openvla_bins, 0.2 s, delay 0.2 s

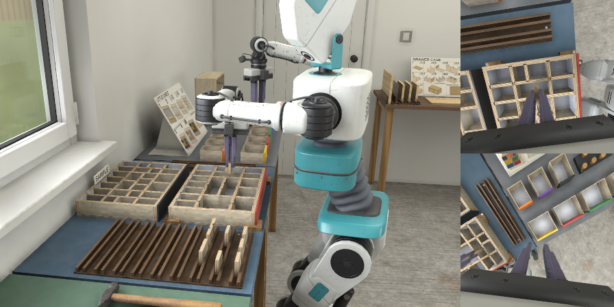R 116 -194 1932, 0 95 31, 73 -21 64, 30. L 1 37 1704, 0 95 31, 99 5 -14, 9. Base. Camera 666, 0 -95 -32

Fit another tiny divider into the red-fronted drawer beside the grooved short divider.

128 128 128 128 128 128 61 128 129 129 128 128 128 0 128 128 128
